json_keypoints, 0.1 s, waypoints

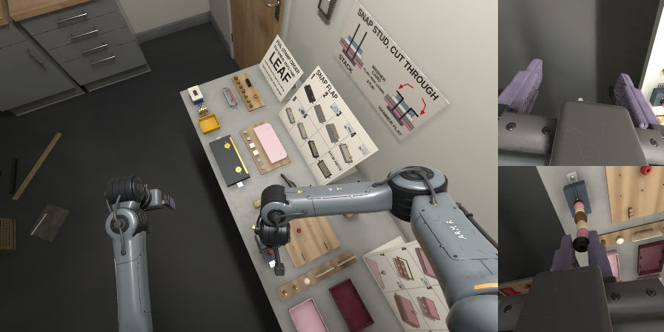R 251 -87 213, -11 -2 -99, 17 -98 0, 20. L 420 260 264, 0 0 -100, 0 -100 0, 94. Base. Camera 215 -9 1043, 36 -6 -93, -17 -99 0
{"right": {"points": [264.3, -84.5, 332.3, 247.9, -67.5, 212.9, 254.9, -107.0, 213.1]}, "left": {"points": [419.9, 260.2, 383.8, 419.9, 203.2, 263.8, 419.9, 317.2, 263.8]}, "base": [0.0, 0.0, 0.000]}

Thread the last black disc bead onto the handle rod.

{"right": {"points": [260.0, -85.8, 332.3, 245.4, -78.6, 213.0, 248.9, -98.6, 213.0]}, "left": {"points": [420.7, 259.5, 383.8, 420.7, 202.5, 263.8, 420.7, 316.5, 263.8]}, "base": [-0.5, -0.3, 0.000]}
